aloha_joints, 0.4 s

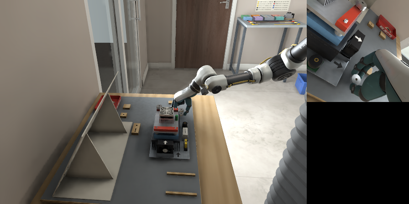R joints -6 38 92 23 -51 25, 419 -475 855, 0 0 -100, 95 -30 0, 15, tips 15 31 124, 24 62 126, 6 62 125, -10 41 57, -21 41 52. Torso joints 453. Base. Camera 728 378 1466, -17 -84 -52, -98 21 -2
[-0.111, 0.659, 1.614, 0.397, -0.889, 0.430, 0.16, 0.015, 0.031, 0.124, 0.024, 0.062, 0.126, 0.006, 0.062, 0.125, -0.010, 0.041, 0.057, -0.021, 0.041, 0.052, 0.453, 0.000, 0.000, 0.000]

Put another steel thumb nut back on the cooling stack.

[-0.083, 0.848, 1.742, 0.655, -0.976, 0.311, 0.01, 0.017, 0.045, 0.120, 0.022, 0.054, 0.123, 0.006, 0.057, 0.123, -0.011, 0.043, 0.055, -0.021, 0.041, 0.052, 0.453, 0.000, 0.000, 0.000]
